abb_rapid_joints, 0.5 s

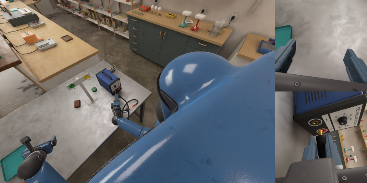R joints -12 -6 83 -92 -52 19, 540 -300 866, 76 -64 -11, 1 -16 99, 20. L joints 1 -4 124 0 -71 158, 549 225 976, 74 2 -67, -24 -93 -29, 94. Torso joints 701. Base. Camera 79 -55 1618, 39 -44 -81, -75 -66 0
T_ROB_R: MoveAbsJ [-11.5,-6.4,83.1,-92.2,-51.6,18.7], vmax, fine, tool0;
T_ROB_R: g_MoveTo 19.5;
T_ROB_L: MoveAbsJ [0.9,-4.4,124.0,-0.5,-71.5,157.7], vmax, fine, tool0;
T_ROB_L: g_MoveTo 94.0;
Set_torso [701.1];
Set_base [0.0,0.0,0.0];

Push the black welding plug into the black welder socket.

T_ROB_R: MoveAbsJ [-11.2,-4.3,79.0,-95.6,-55.2,20.2], vmax, fine, tool0;
T_ROB_R: g_MoveTo 0.0;
T_ROB_L: MoveAbsJ [0.9,-4.4,123.9,-0.5,-71.4,157.7], vmax, fine, tool0;
Set_base [0.0,-0.1,0.0];
